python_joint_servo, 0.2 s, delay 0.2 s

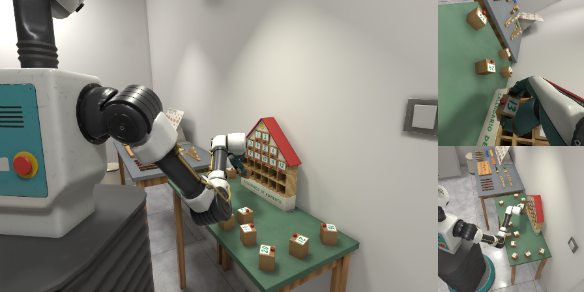R joints 25 24 97 22 -65 -36, 602 -391 130, 33 -39 -86, 86 50 11, 40, tips 15 19 124, 23 74 125, 6 74 125, -10 42 56, -22 42 51. Torso joints 284. Base. Camera -440 -421 506, 96 12 -24, 12 -99 -2
arm.servo_j([0.445, 0.420, 1.689, 0.381, -1.139, -0.625])
arm.gripper.move(0.040)
arm.move_thumb(0.015, 0.019, 0.124)
arm.move_index(0.023, 0.074, 0.125)
arm.move_middle(0.006, 0.074, 0.125)
arm.move_ring(-0.010, 0.042, 0.056)
arm.move_little(-0.022, 0.042, 0.051)
torso.move(0.284)
base.move(0.000, 0.000, 0.000)

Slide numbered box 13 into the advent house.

arm.servo_j([0.664, 0.096, 1.313, -0.223, -0.909, -0.752])
arm.gripper.move(0.026)
arm.move_thumb(0.016, 0.035, 0.121)
arm.move_index(0.023, 0.065, 0.124)
arm.move_middle(0.006, 0.066, 0.123)
arm.move_ring(-0.010, 0.043, 0.056)
arm.move_little(-0.021, 0.041, 0.052)
base.move(0.000, 0.000, 0.001)
